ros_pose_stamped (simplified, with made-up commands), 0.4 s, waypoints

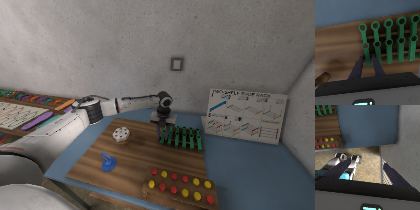R 310 -320 320, 0 0 -100, 0 -100 0, 128. L 538 198 50, 0 0 -100, 24 -97 0, 33. Base. Camera 150 40 553, 75 37 -55, 44 -90 0
right_pose: {position: {x: 0.3100, y: -0.3201, z: 0.3200}, orientation: {x: -1.000, y: 0.000, z: 0.000, w: 0.000}}
right_gripper: {position: 0.1280}
left_pose: {position: {x: 0.5376, y: 0.1977, z: 0.0503}, orientation: {x: -0.993, y: -0.120, z: 0.001, w: 0.000}}
left_gripper: {position: 0.0334}
base: {forward: 0.0000, left: 0.0000, turn_left: 0.000}

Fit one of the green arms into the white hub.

right_pose: {position: {x: 0.3099, y: -0.3201, z: 0.3200}, orientation: {x: -1.000, y: 0.000, z: 0.000, w: 0.000}}
left_pose: {position: {x: 0.5377, y: 0.1976, z: 0.0500}, orientation: {x: -0.993, y: -0.120, z: 0.001, w: 0.000}}
left_gripper: {position: 0.0004}
base: {forward: -0.0003, left: 0.0000, turn_left: 0.000}
